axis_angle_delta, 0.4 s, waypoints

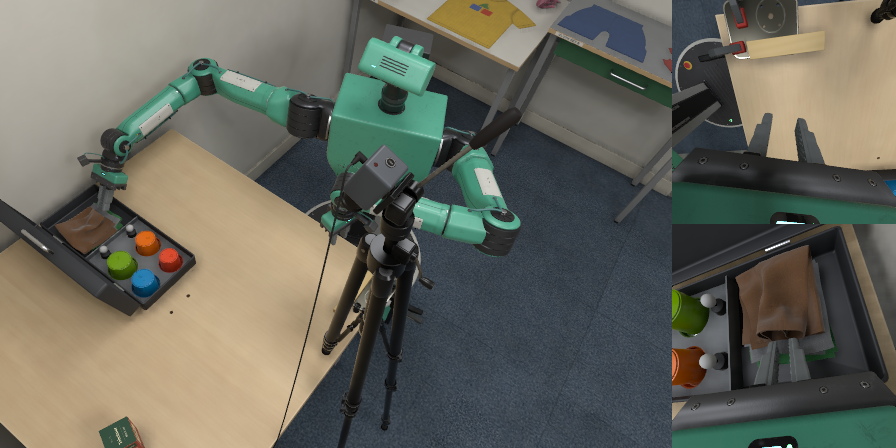R 404 -807 58, 63 -10 -77, -37 -91 -19, 14. L 423 -62 226, -1 0 -100, 79 -61 -1, 30. Base. Camera 1241 -16 1418, -58 -4 -81, -22 97 11

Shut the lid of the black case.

right position: 1.4 -0.6 -1.1; rotation: 0.71 0.69 0.12 3.6
left position: 0.0 0.0 0.0
base: 0.0 0.0 0.0
